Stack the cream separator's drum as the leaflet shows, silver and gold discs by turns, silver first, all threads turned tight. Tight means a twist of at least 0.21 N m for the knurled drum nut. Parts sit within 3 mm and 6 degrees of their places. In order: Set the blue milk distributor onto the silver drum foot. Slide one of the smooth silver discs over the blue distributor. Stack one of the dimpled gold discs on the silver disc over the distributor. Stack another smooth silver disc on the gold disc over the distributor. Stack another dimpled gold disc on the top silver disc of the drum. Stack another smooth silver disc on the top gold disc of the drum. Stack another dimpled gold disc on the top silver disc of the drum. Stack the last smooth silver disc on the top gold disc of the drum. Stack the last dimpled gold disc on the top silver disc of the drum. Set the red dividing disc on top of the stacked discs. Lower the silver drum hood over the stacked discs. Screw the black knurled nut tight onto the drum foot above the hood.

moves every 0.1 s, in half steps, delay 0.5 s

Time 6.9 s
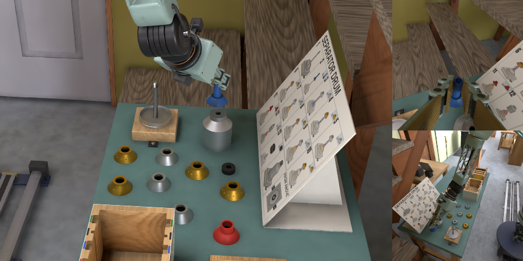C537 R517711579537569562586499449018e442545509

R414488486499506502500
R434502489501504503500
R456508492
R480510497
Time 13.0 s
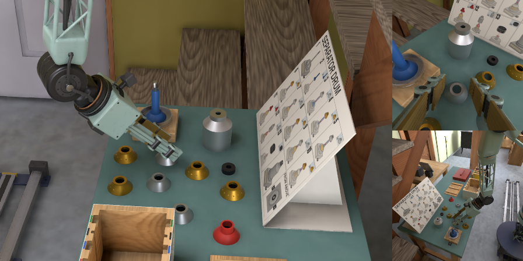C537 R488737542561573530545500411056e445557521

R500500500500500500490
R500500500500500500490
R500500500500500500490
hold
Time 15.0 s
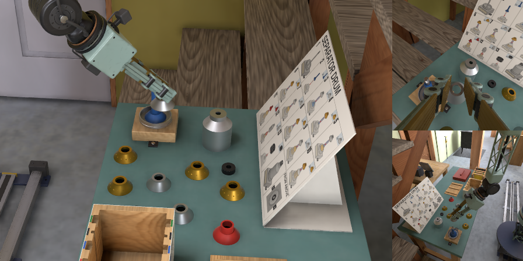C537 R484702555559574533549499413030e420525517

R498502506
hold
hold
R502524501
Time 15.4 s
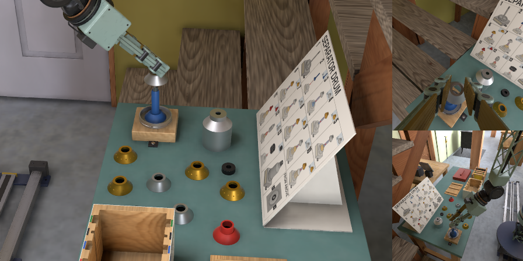C537 R480698571558574534551499414030e408520524

R502548501
R502560501
R499558497
R500558500
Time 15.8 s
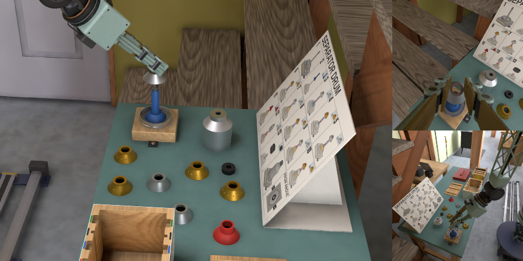C537 R479698572558573535552500415030e408521526

R502560501
R500560500
R498560499
R498548499
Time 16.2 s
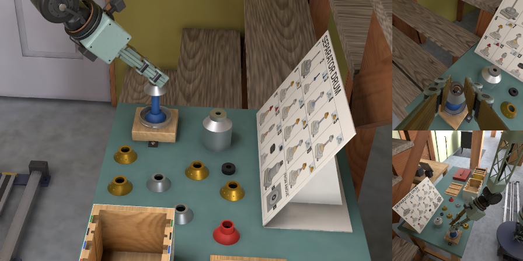C537 R479708572558573535552500415030e414528530

R498530499500500500525
R500514500
hold
hold
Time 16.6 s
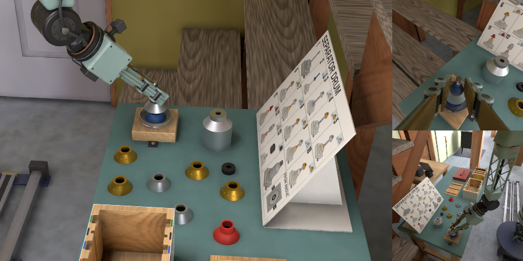C537 R480721572558573535552500415030e422540536

hold
hold
hold
hold
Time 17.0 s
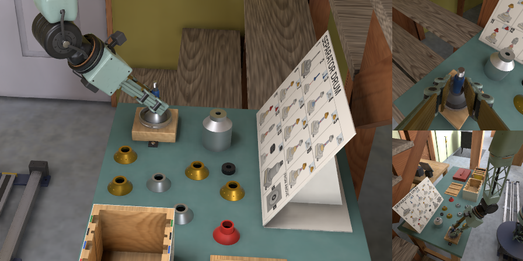C537 R480727572558573535552500415035e426547539

R485478488
R473456475
R474438454500502500500
R489442436500506500500
R512458419500510500500
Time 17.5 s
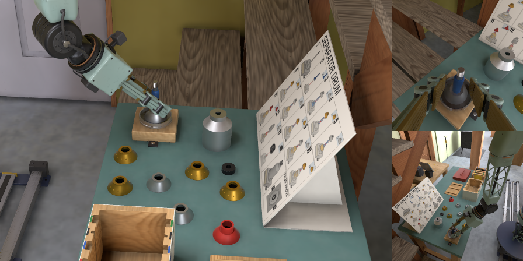C537 R480727572558573535552500415056e426547539

R536480413500510500500
R557504414500510500500
R564514419501510498500
R567526427501510498500
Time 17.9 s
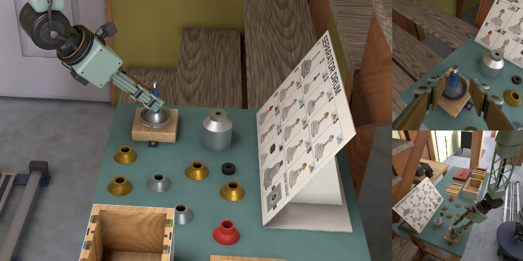C537 R475717565559573535551500414056e422539535

R565532432499512497500
R562538440499512497500
R556540450498510499500
R542538466498506499500
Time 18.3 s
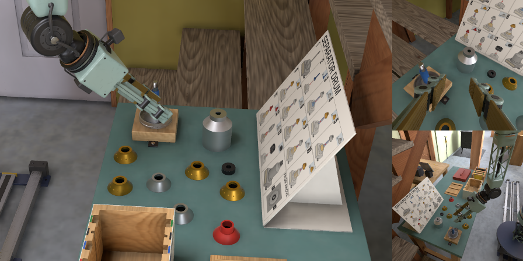C537 R483714546561573531545500411056e427534520

R525526484499504497500
R510514495
hold
hold
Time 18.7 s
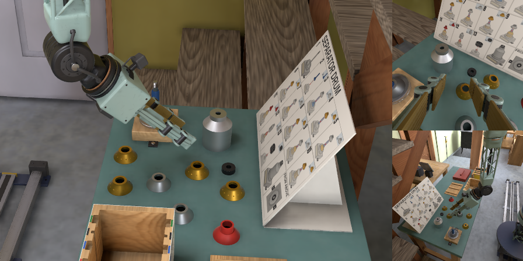C537 R497722532563573527538501408056e439541509

hold
R508518503
R513534505
R517542506
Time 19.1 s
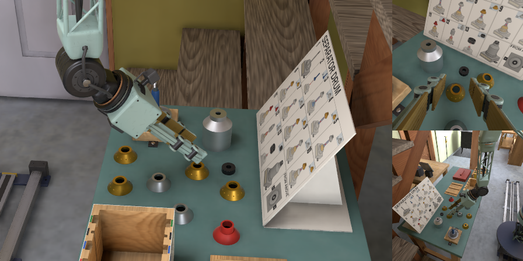C537 R502726529564572525536500407056e445547506

R513536505
R511530504
R508520503
R502508501
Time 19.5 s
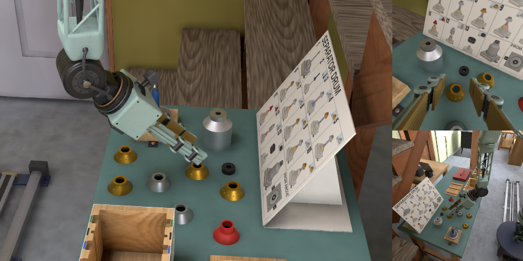C537 R503729529565572525536500407056e445549507

hold
hold
R500500500500500500460
R500500500500500500460
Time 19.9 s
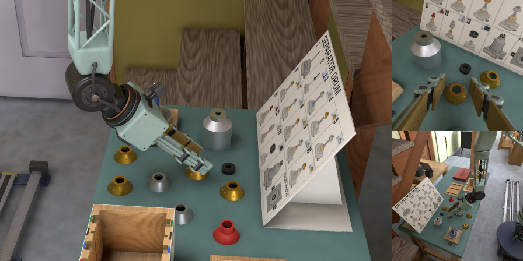C537 R506736530565572525536500407056e450557509

R500500500500500500460
R500500500500500500460
R499500502500500500467
hold
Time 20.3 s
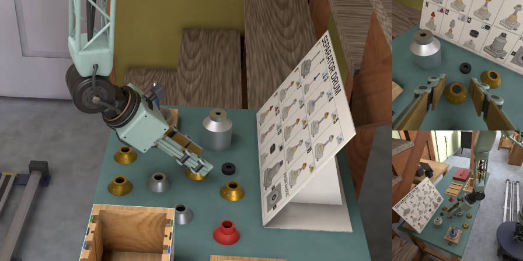C537 R506737530565572525536500407056e451558509

R500500500
hold
hold
hold
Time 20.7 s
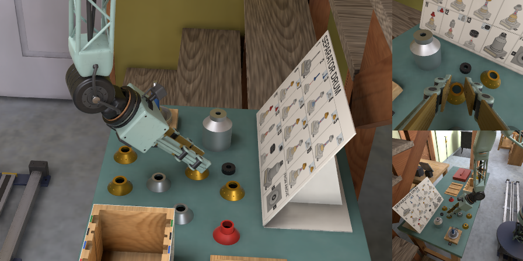C537 R506737530565572525536500407031e451558509

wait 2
R499470504
R495438509
R484416522499498502500
R475412540499496502500
R466414553499494502500
R461420560500494500500
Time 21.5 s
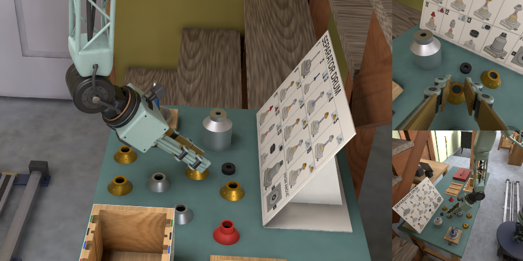C537 R506737531565572525536500407030e451558509

R459428566500494500500
R455434571500494500500
R451444576500494500500
R449456581502492501500
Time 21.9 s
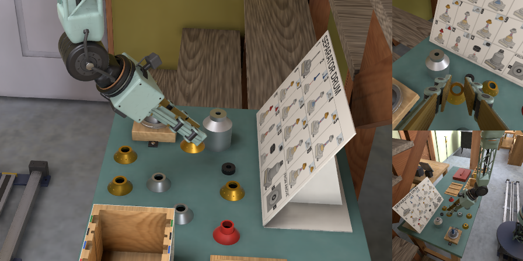C537 R502718537564572526538500407030e439542510

R449470581502492501500
R451486576502494501500
R462500558
R476506538502496501500
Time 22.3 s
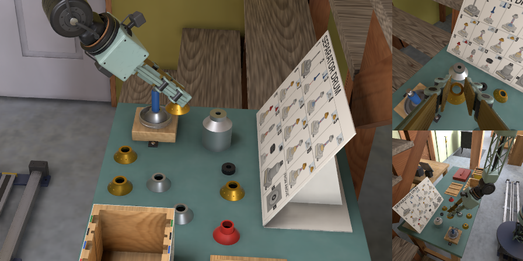C537 R493703552563572528541499409030e422527516

R489506519
hold
hold
hold
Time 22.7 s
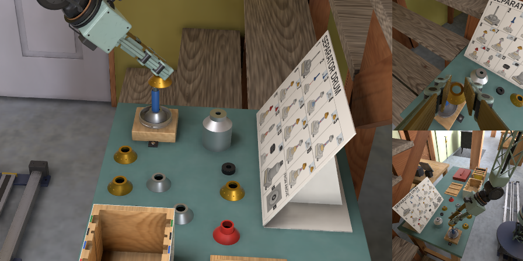C537 R482697569562572530545499411030e409521525

R503522499
R503544499
R502558501
R500556500
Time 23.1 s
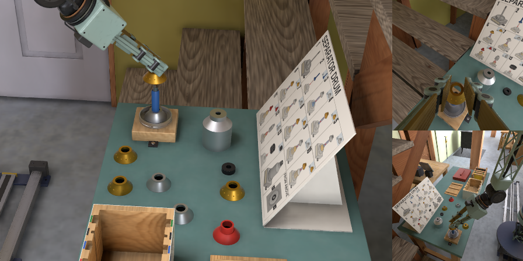C537 R479698572561572532546500411030e407522529

R500556500
R500556500
R500556500
R500556500
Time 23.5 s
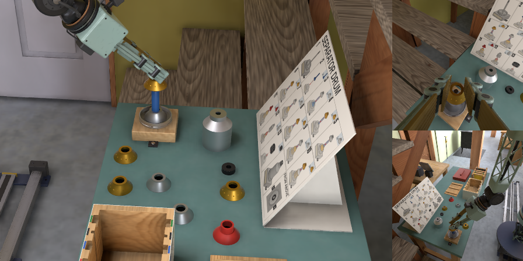C537 R480705572561573532546500411030e410526531

R500544500
R499528497500500500525
R499514497
R500504500
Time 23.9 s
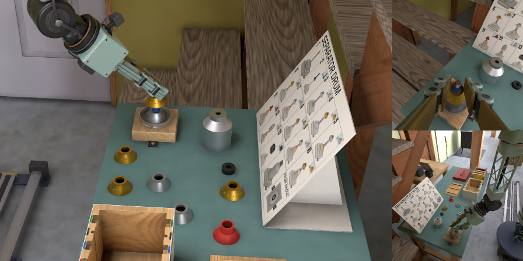C537 R480717572561572532546500411030e418537537

hold
hold
hold
hold
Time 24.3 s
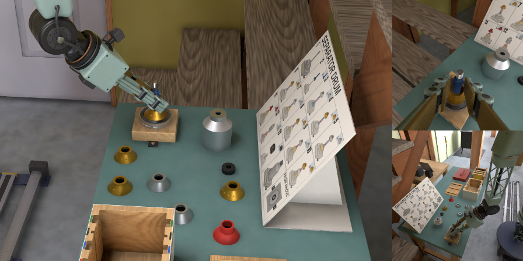C537 R480726572561572532546500411031e423546541

hold
R485478488
R470454472
R466440447500504500500
R476450425497508501500
R491464407499510502500
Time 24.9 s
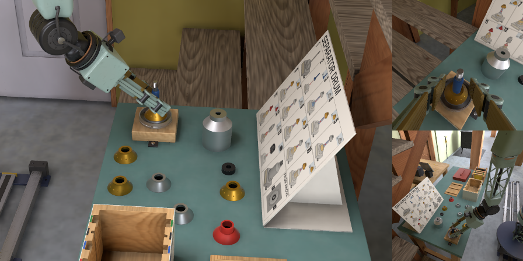C537 R480726572561572532546500411056e424546542

R504476397500512500500
R516492393500512500500
R521502395497512501500
R530510396497512501500
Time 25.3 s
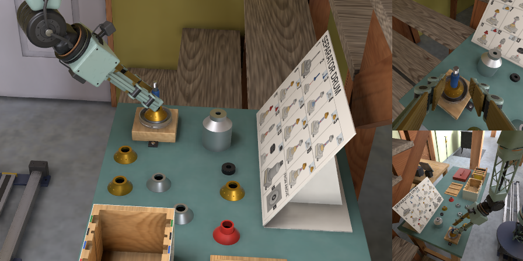C537 R475717566562572531545500411056e420538537

R530514396497512501500
R533518397498512499500
R536522400498512499500
R538528403497514501500
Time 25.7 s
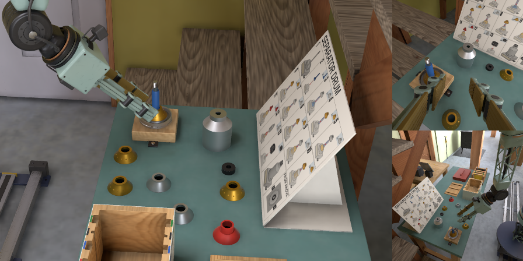C537 R474711544563573527538501408056e423532523

R538530407497514501500
R538534414498512499500
R535536421498510499500
R526532446498508499500
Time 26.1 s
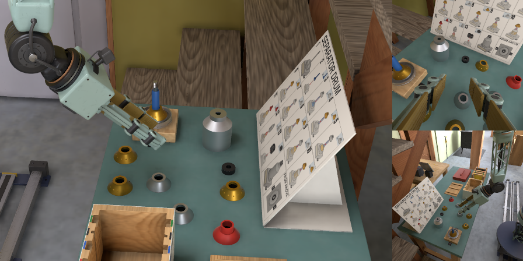C537 R481714522565573522531500405056e434534507

R517526470
R509514488
hold
hold
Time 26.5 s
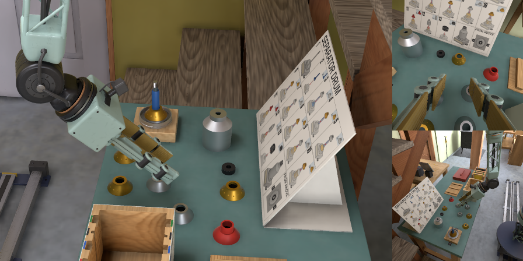C537 R489721501566574516523500403056e445541491

hold
R508518501
R514534503
R516544504
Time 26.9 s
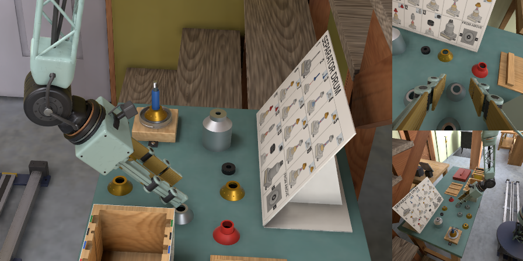C537 R494726493566574514520500402056e451547484

R514536503
R512530502
R508520501
R502508501
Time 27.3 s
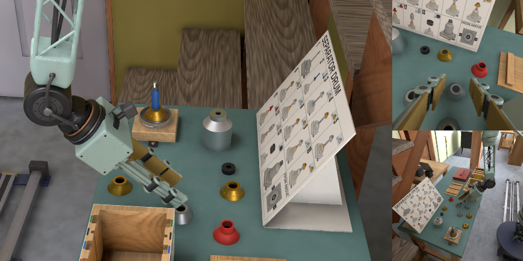C537 R494727493566574513520500402056e451548485

R502502501
hold
R500500500500500500460
R500500500500500500460
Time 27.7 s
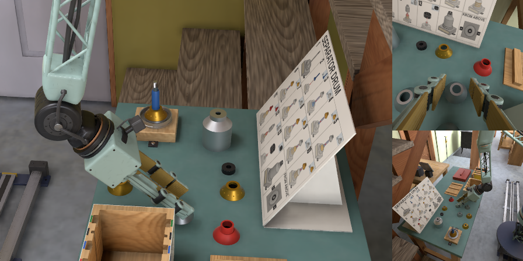C537 R497736494566574513520500402056e457557486

R500500500500500500460
R500500500500500500460
R500500500500500500469
hold
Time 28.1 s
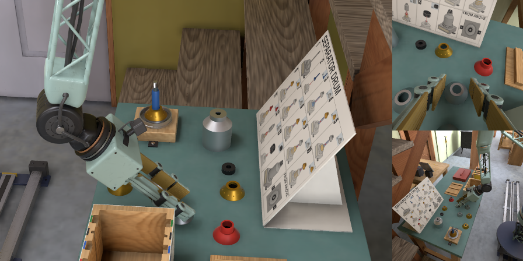C537 R498737494566574513520499402056e457558486

hold
hold
hold
hold
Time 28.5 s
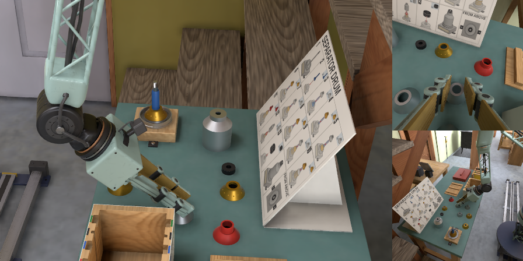C537 R498737494566574513520499402031e457558486

R498470506
R496440518
R489424543499496502500
R486428567499494502500
R481434582500492500500
R478442590500492500500
R478450594502492501500
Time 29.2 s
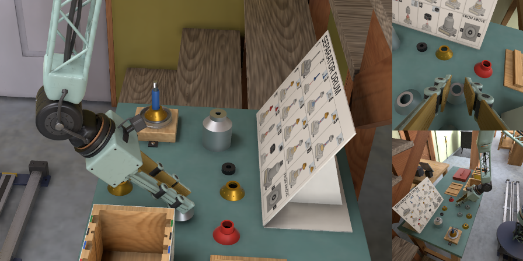C537 R498733495567573513520500402030e456556487

R478452596502490501500
R478454596500490500500
R477458598502490501500
R476460600502490501500
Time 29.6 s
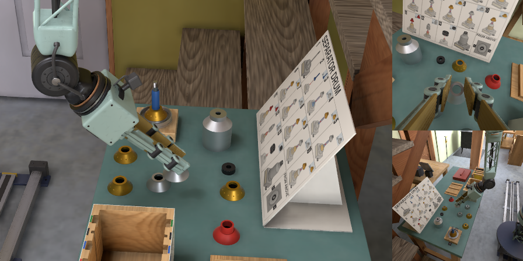C537 R494717510566574516524499403030e442538495

R478464601502490501500
R477468602502490501500
R478472601503490499500
R479480599503492499500
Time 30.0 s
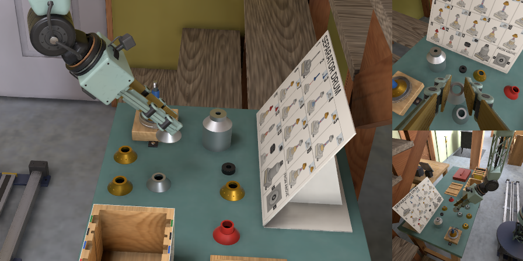C537 R489707531564574519530499404030e427528509

R478490590502492501500
R484500568
R491506543502496501500
R496504522
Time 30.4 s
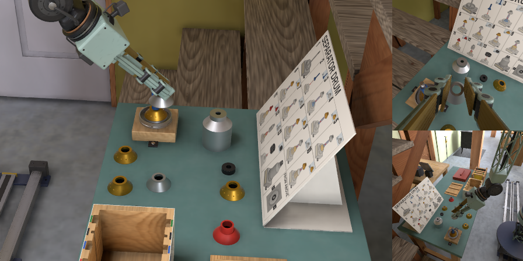C537 R484700553563574523535499406030e413521519

hold
hold
hold
R503528499
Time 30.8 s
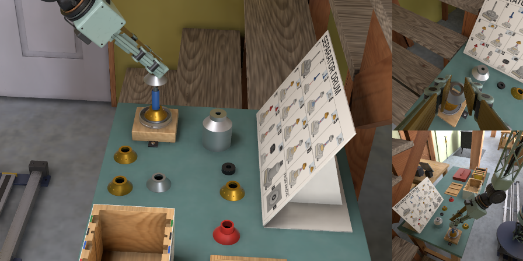C537 R480698571562574525539499408030e405521529

R503556499
R504568501
R498564499
R498566499
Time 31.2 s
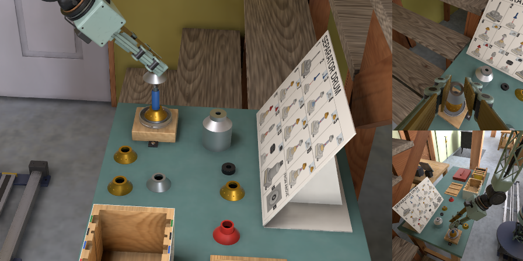C537 R480698572562574527540500408030e405521531

R500572500
R500558500
R500538500500500500525
R498516499
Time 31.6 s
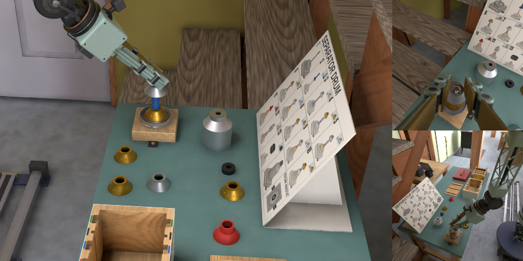C537 R480709572562574527540500408030e411529535

R498506499
hold
hold
hold
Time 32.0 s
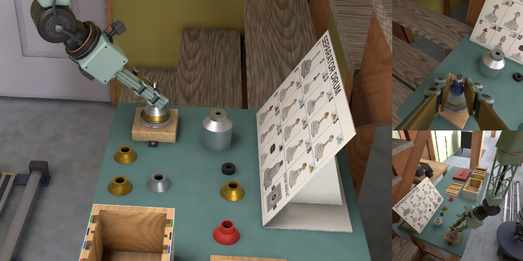C537 R480723572562574527540500408030e419542542

hold
hold
R488476491
R475448482
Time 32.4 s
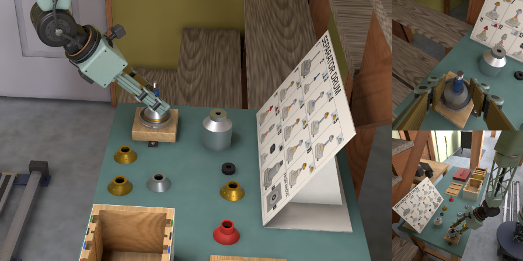C537 R480724572562574527540500408056e420544544

R470426466501502498500
R479424452
R501430434500504500500
R521442420500506500500
R544464416500506500500
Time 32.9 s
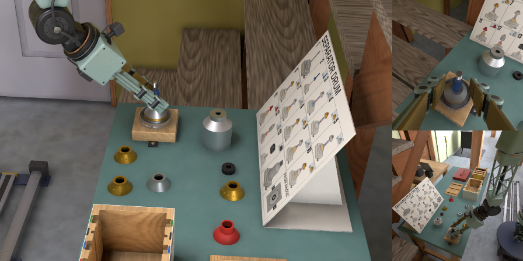C537 R478721571562574527540500408056e419542543

R556480416501506498500
R566498418499506497500
R569508421499506497500
R572518426501506498500
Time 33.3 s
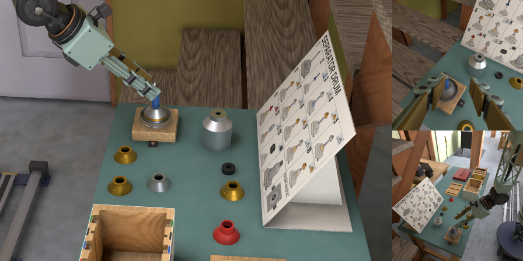C537 R475705559563573526538500407056e412527532

R573526429501506498500
R573532433499506497500
R572538437499506497500
R573546441499508497500
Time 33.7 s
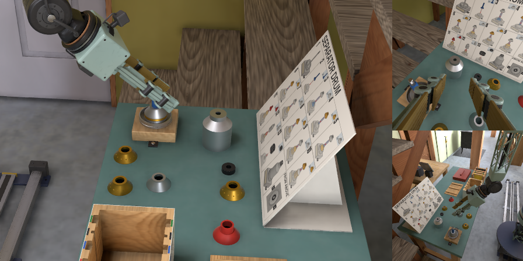C537 R488702541564573524535500406056e418523515

R569552444499508497500
R561558454499506497500
R553562466499504496500
R535552481499504496500
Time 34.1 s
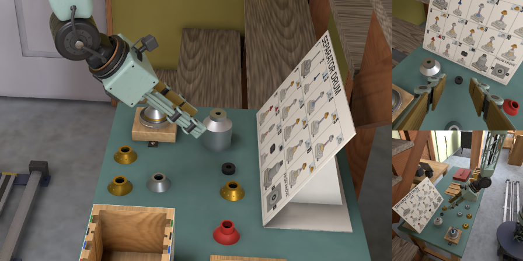C537 R504708526566572522531500405056e430529502

R518538492
R507518498
R502508501
hold
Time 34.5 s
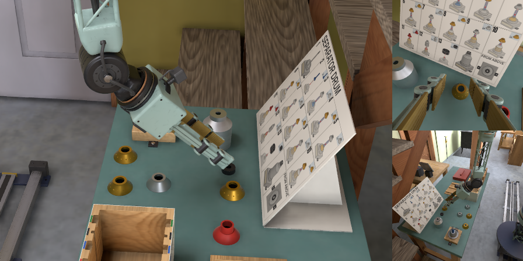C537 R519720514567572519527500404056e443540494

hold
R506516502
R511532504
R517542506
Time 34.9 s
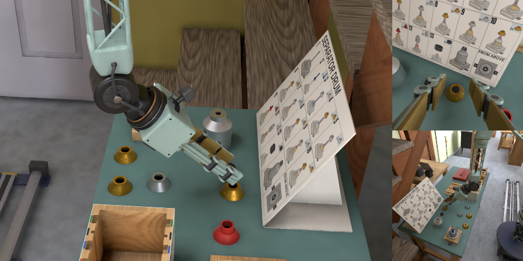C537 R523727512568571518526500403056e450549493

R515538505
R509528503
R508520503
hold
